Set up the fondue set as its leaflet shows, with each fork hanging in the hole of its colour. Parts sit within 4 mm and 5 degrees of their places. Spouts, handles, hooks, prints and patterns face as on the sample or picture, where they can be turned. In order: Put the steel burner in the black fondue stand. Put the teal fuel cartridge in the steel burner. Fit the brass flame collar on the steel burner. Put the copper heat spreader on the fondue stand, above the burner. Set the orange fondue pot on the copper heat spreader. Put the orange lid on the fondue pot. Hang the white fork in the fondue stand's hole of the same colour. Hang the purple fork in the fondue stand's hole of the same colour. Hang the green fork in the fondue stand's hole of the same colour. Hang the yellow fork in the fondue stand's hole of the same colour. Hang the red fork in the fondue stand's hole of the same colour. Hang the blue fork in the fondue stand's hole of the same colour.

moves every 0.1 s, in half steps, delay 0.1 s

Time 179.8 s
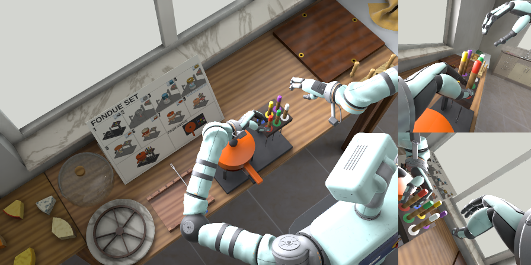C564 R565814431473589536421458544038t512514604i518564605m503565606e667772426 L542842416586549486482503402002t512471605i513450606m506463555e482847332

Lt500498499i500502499
Lt499500500i500499500
Lt499501500
Lt500502500i500498500
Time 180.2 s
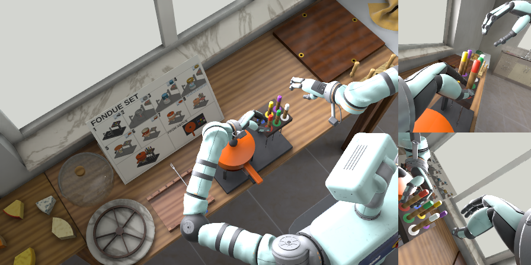C564 R565814431473589536421458544038t512514604i518564605m503565606e667772426 L542842416586549486482503402004t512473605i513449606m506463555e482847332

Lt500502500i500498500
Lt500506500i499495500m500500501
Lt500504500i499497500m500500504
Lt501502499
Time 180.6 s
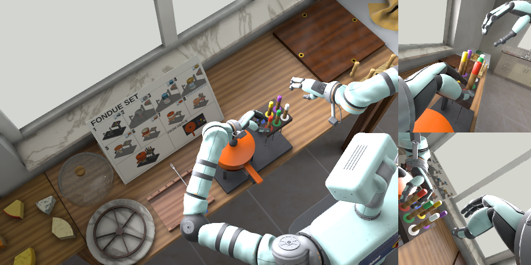C564 R565814431473589536421458544038t512514604i518564605m503565606e667772426 L542842416586549486482503402010t512477605i513445606m506463555e482847332

Lm499500503
Lt500499500i500501500m499499503
Lt500499500m500500502
Lm500500502
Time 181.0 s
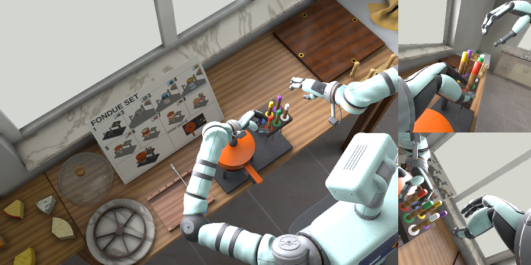C564 R565814431473589536421458544038t512514604i518564605m503565606e667772426 L542842416586549486482503402011t513477605i512444606m505463560e482847332

Lm500500502
hold
L500496498
L496494499m500500501
L486488500500500502500
L472480502503502506500
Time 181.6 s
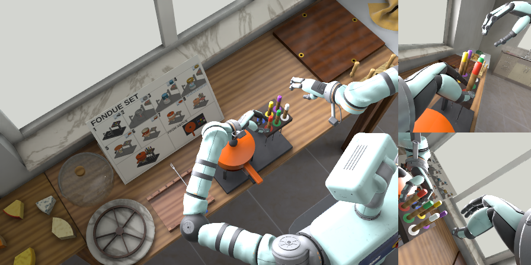C564 R565814431473589536421458544038t512514604i518564605m503565606e667772426 L541842416586549486482503402010t513476605i512445606m505463562e482846332

L447468496508504511500
L425460485513506518500
L424466463518506526500
L431476444519506530500
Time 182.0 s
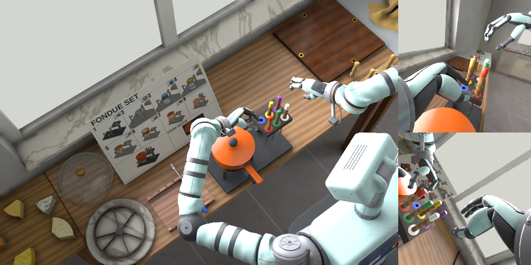C564 R565814431472589536421458544038t512514604i518564605m503565606e667772426 L528836414580559487478508403010t513476605i512445606m505463562e478840328

R501496496 L435478435519506532500
L437480435519506532500
L438482437519508532500
L438484439519508533500
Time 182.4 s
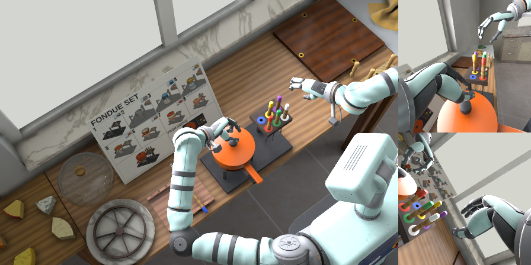C564 R565814431472589536421458544038t512514604i518564605m503565606e667772426 L512832401563578495471517406010t513476605i512445606m505463562e474834314

L440484438519506532500
L442484438519508532500
L442490440519508532500e500496445
L447498443519510532500
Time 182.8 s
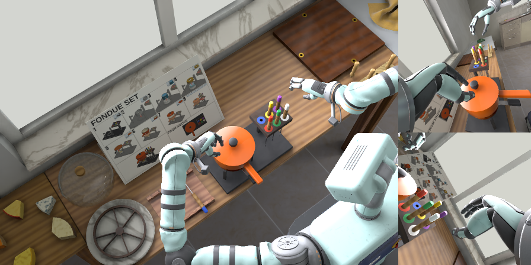C564 R565814431472589536421458544038t512514604i518564605m503565606e667772426 L498830387542591505462523410010t513476605i512445606m505463562e473831300

L449508447519510532500
L454518452519512532500
L463530457519514530500
L468542462519516530500
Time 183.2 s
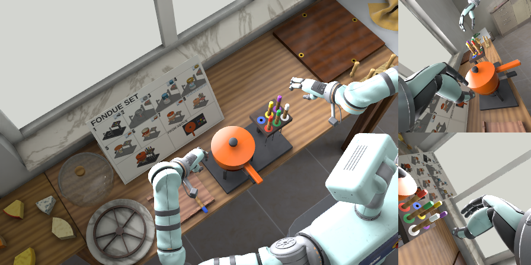C564 R565814431473589536421458544038t512514604i518564605m503565606e667772426 L486833377520596517449525418010t513476605i512445606m505463562e475834289

L475556469518518528500
L484568476516520526500
L494580485516522526500e523578490
L499588492516522526500e530586497
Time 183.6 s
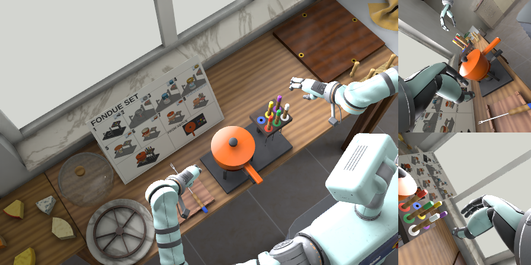C564 R565814431473589536421458544038t512514604i518564605m503565606e667772426 L480847371503596529433524430010t513476605i512445606m505463562e480849283

L501594494514522526500e534582497
L503594493514524526500e540578498
L503594493514522524500e546578499
L503586495513516522500
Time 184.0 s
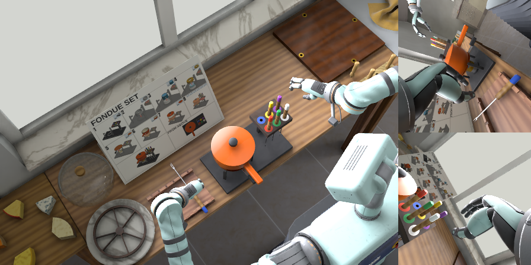C564 R565814431473589536421458544038t512514604i518564605m503565606e667772426 L480868370491591541418516446010t513476605i512445606m505463562e489867282

L504566497511510517500
L504544497506506511500
L504520497503502506500
hold
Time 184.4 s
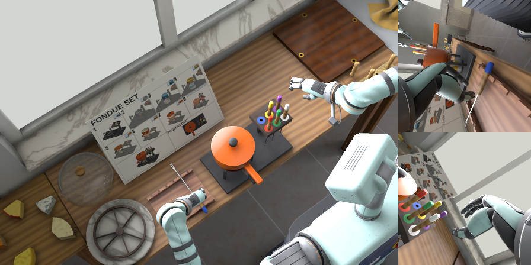C564 R565814431473589536421458544038t512514604i518564605m503565606e666772426 L480882370485586548413511453010t513476605i512445606m505463562e496875282

L502496500
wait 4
L502496500
hold
hold
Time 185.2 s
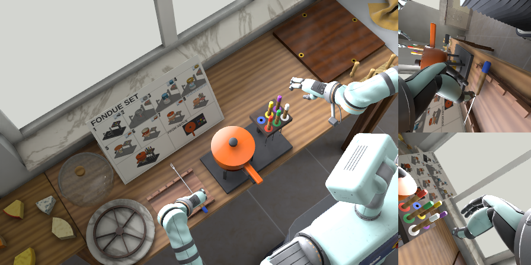C564 R565814431473589536421458544038t512514604i518564605m503565606e666772426 L480882370484586548413511452010t513476605i512445606m505463562e496875282

L502508500
L502522498500502502500
L502526498
L502522500
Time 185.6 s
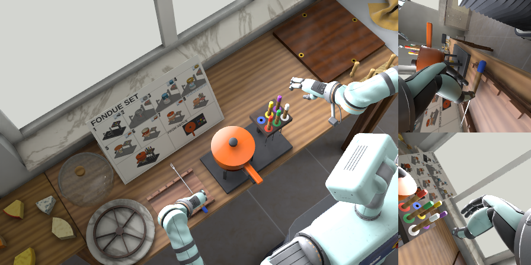C564 R565814431473589536421458544038t512514604i518564605m503565606e667772426 L480886370484586548412510453010t513476605i512445606m505463562e498877282

L504512499
hold
L502498498
hold
hold
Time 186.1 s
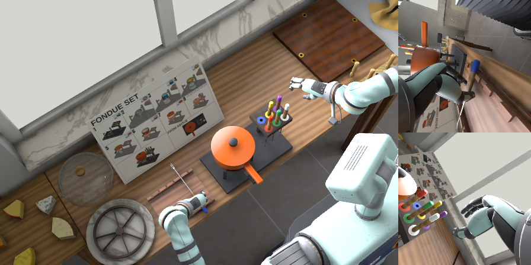C564 R565814431473589536421458544038t512514604i518564605m503565606e667772426 L480889370484586548412510453010t513476605i512445606m505463562e499878282

hold
L502496500t500495500i501507500
hold
Lt500495500i501508500
Lt500495500i500503499
Lt500496499i501507498
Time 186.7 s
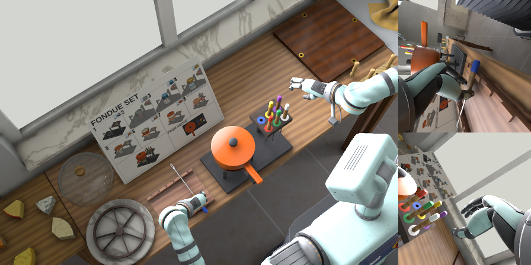C564 R565814431473589536421458544038t512514604i518564605m503565606e667772426 L480888370484586548412510453004t513473605i513450607m505463562e499878282

Lt501493497i502510496m500500497
hold
hold
Lt500494498m500500497
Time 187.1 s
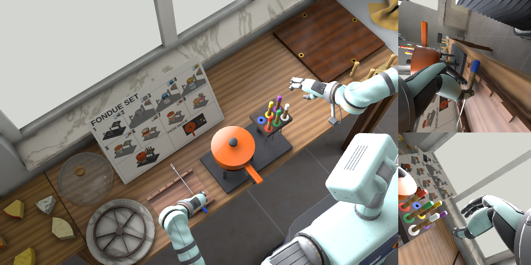C564 R565814431473589536421458544038t512514604i518564605m503565606e667772426 L480889370484586548412510453003t513472604i514451606m505463560e499878282

Li501508498
hold
L500488498498500498500m500500497
L500472498497498496500
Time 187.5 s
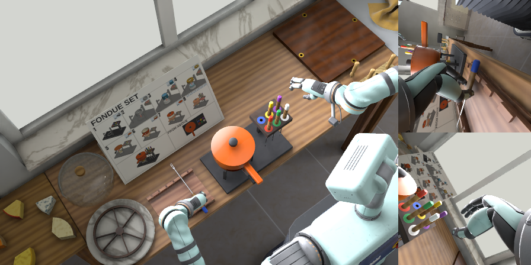C564 R565814431473589536421458544038t512514604i518564605m503565606e667772426 L480888370485587548412510453003t513472604i513451606m505463557e498877282

L502448502495496493500e473474506
L505420503492492487500e457454511
L507402505491488483500e451440509
L507394509491484483500
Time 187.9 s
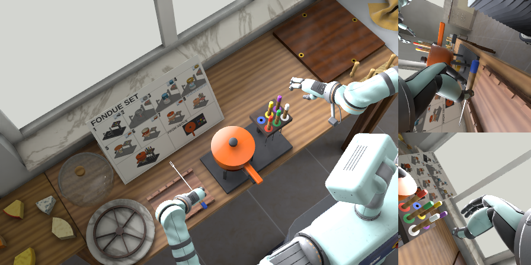C564 R565814431473589536421458544038t512514604i518564605m503565606e666772426 L480872370490590542417515447003t513473604i513451606m505463555e489868283

L510390513491482483500
L510390513493480481500
L510390513493480481500e464428518
L512390512493480481500e469426521
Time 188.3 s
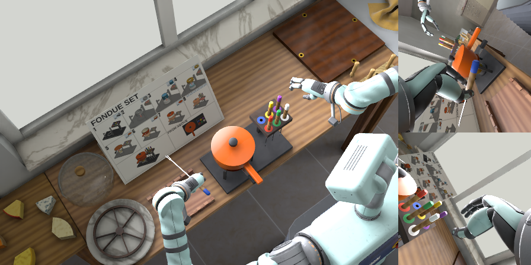C564 R565814431473589536421458544038t512514604i518564605m503565606e666772426 L482848373497594535428522434003t513473604i513451606m505463555e480850285

L512392512491480481500e473420520
L514392514491480481500
L519394519490480477500
L526400526488482475500
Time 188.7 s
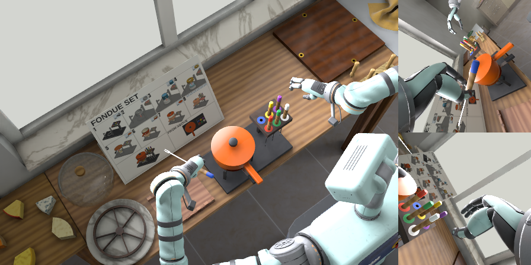C564 R565814431473589536421458544038t512514604i518564605m503565606e667772426 L485825377507596528443527422003t513473604i513451606m505463555e474831290

L533410533488484474500
L540420538486484472500
L545434544485488470500
L550446547485490468500
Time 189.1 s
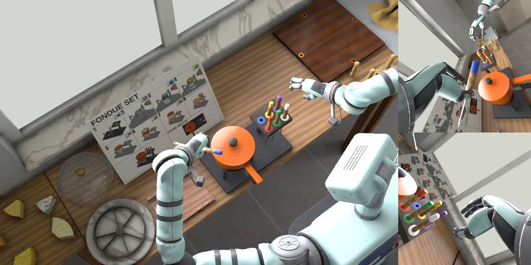C564 R565814431473589536421458544038t512514604i518564605m503565606e666772426 L494808385525595518459527413003t513473604i513451606m505463555e473818301

L552458549485492468500
L554470550485494468500t502493499
L558478552485494468500
L559484554485496468500
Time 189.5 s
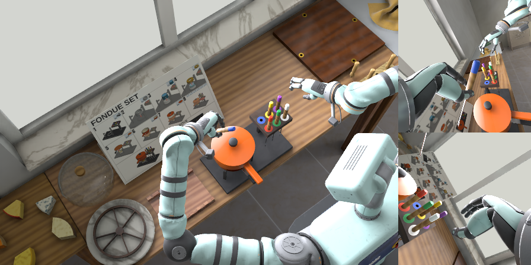C564 R565814431473589536421458544038t512514604i518564605m503565606e667772426 L506801396548588508470525408003t513473605i513451606m505463555e474814315

L559492554485498466500
L561500555485498466500
L563504555485498468500
L563506557485500468500
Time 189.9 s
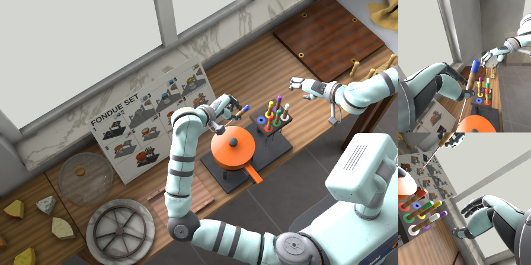C564 R565814431473589536421458544038t512514604i518564605m503565606e667772426 L520800409569573498477519405003t514473605i513451606m505463555e477816329

L563508557485500466500
L565512557485500466500
L556510548488500472500
L541506532493498481500
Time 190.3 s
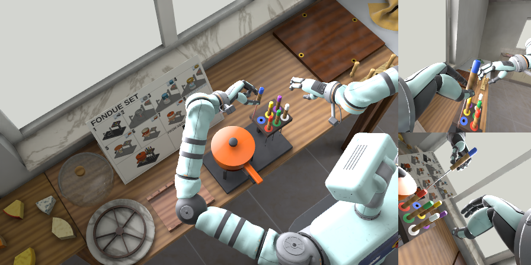C564 R565814431473589536421458544038t512514604i518564605m503565606e667772426 L534802422584553490480513403003t514473605i513451606m505463555e482822342

L523502517496498488500
L509500505
hold
hold
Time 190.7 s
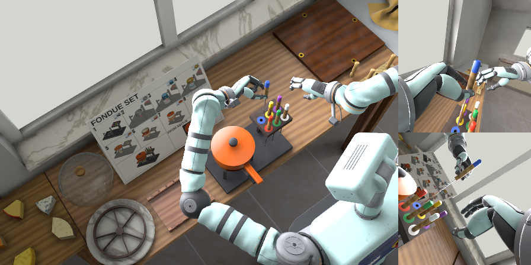C564 R565814431473589536421458544038t512514604i518564605m503565606e667772426 L536803424587549490482513402003t514473605i513451606m505463555e483823344

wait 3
L501496496
hold
L501498496
hold
hold
L497502494
L495506493
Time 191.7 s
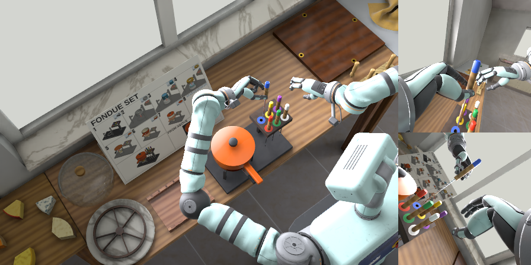C564 R565814431473589536421458544038t512514604i518564605m503565606e667772426 L536803424587549490482513403003t514473605i513451606m505463555e483824343

L495506495
L497508496
L502508498
L502508498
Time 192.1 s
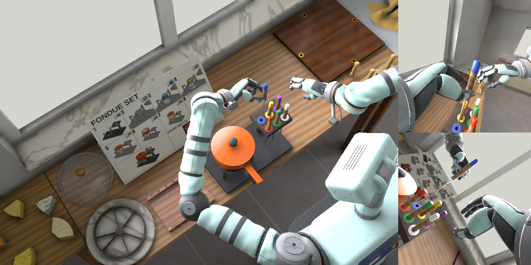C564 R565814431473589536421458544038t512514604i518564605m503565606e667772426 L535805423587549490482513403003t514473605i513451606m505463555e482825342

Lt500493498
L502500498
hold
hold
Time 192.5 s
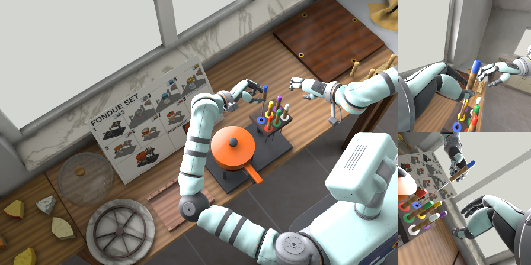C564 R565814431473589536421458544038t512514604i518564605m503565606e667772426 L536807424587549490482513403003t513473605i513451606m505463555e482826342

L502510500498500500500
L504524501494500501500
L504540501494500503500
L504556501496500503500
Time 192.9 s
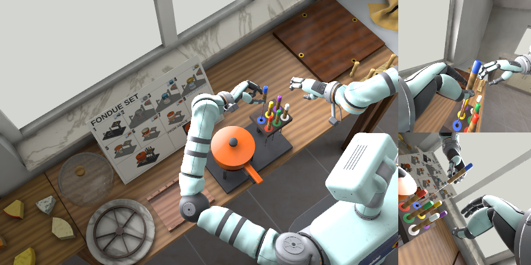C564 R565814431473589536421458544038t512514604i518564605m503565606e667772426 L536811424587549489482510402003t513473605i513451606m505463555e482828342

L504566501
L502570500
L502572498
L500572498
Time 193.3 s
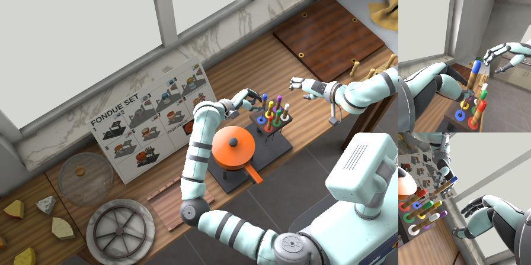C564 R565814431473589536421458544038t512514604i518564605m503565606e667772426 L536826425586549488482509402003t513473605i513451606m505463555e483838340

L500564498
L501552496
L502536498
L502520498
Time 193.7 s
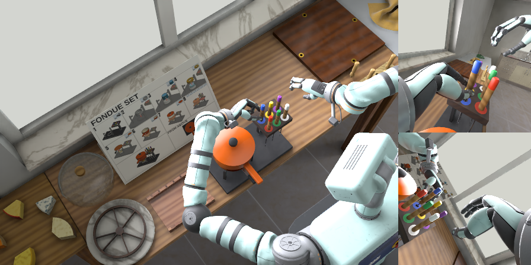C564 R565814431473589536421458544038t512514604i518564605m503565606e667772426 L536840424586549488482509402003t513473605i513451606m505463555e484846338

L502508498
hold
hold
hold
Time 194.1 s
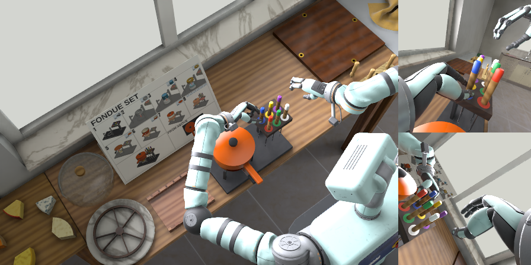C564 R565814431473589536421458544038t512514604i518564605m503565606e667772426 L536842424586549488482509402003t513473605i513451606m505463555e484846338

R510490498t500495500i500505500m500505499 Lt500496499i500503499
R518482501t500490500i500511500m500511499 Lt499500500i500501500
R523476503t501490500 Lt500501500i500499500
R527472504 Lt500502500i500499500
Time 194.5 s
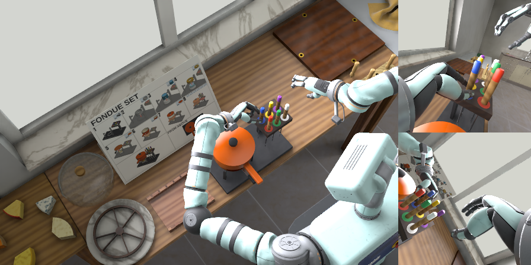C564 R568811432472589536421458544054t512506605i518573605m503573605e671773425 L536842424586549488482509402005t512474605i513450606m505463555e484846338

R529470506 Lt501502500i500498500
R529472504i500501500 Lt501503500i500497500
R527472504e526518498 L500496498t500507499i499491499m500500502
R527472504 L498494498t500511499i500487499
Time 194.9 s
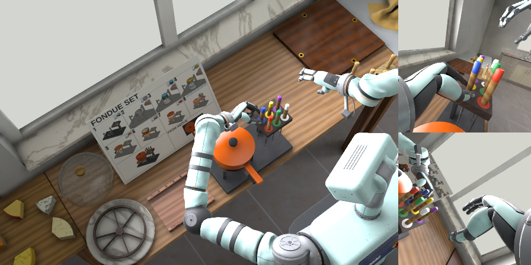C564 R574806433472589536421458544059t513503604i518575605m503575605e678776424 L536842424586549488482509402011t513478605i513447606m505463555e484846338

R523476505 L488490500t500513500i500485500
R518480501 L476482502t500508500i500490500m500500502
R512486498 L456464501m500500505
L439446499
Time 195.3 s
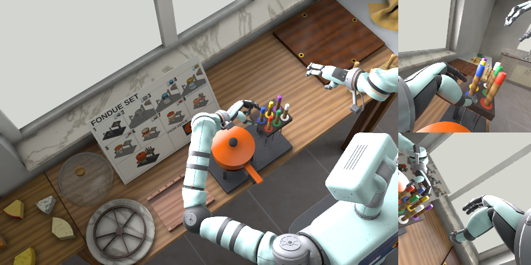C564 R579802434472589536421458544060t513503604i518575605m503575605e682778422 L530838425586549488482509402029t513489605i513433606m505463559e483843338

L446426488
L462412475
L469410470e492460499
L473416472e496466503
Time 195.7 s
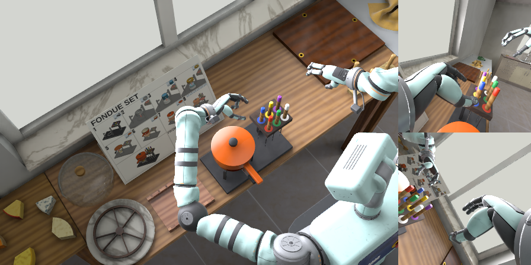C564 R578802434472589536421458544060t513503604i518575605m503575605e682778422 L520821421586549488482509402029t513489604i513432605m505463562e481834337

L483436478e501476508
L490460487e504490512
L495480493e503498510
hold
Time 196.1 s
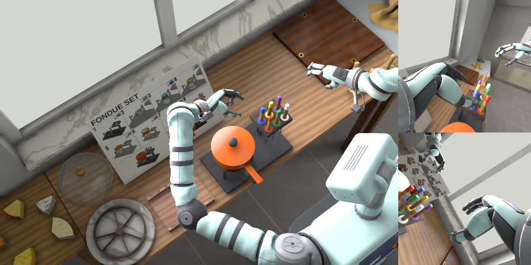C564 R578802434473589536421458544060t513503604i518575605m503575605e682778422 L517811418586549488482509402029t513489604i513432605m505463562e481830338

hold
hold
hold
hold
R500498498
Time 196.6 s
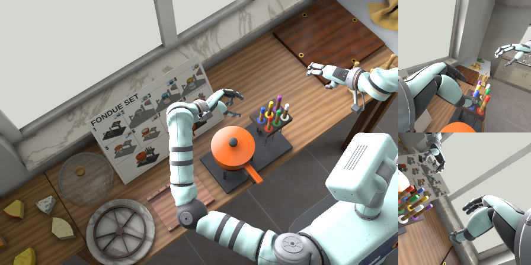C564 R578802434472589536421458544060t513503604i518575605m503575605e682778422 L517811418586549488482509402029t513489604i513432605m505463562e481831338

hold
hold
hold
hold
hold
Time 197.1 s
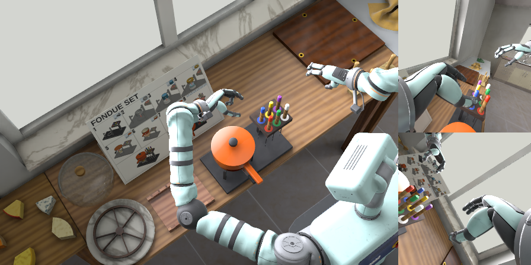C564 R578802434473589536421458544060t513503604i518575605m503575605e682778422 L517811418586549488482509402029t513489604i513432605m505463562e481831338

R500496498
hold
hold
hold
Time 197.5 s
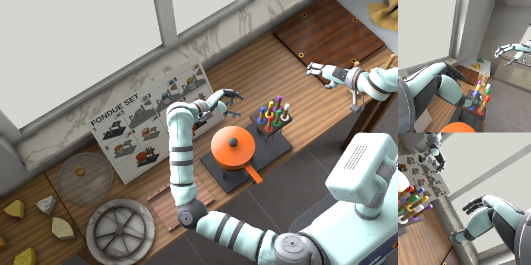C564 R578802434472589536421458544060t513503604i518575605m503575605e682778422 L517811418586549488482509402029t513489604i513432605m505463562e481831338

done
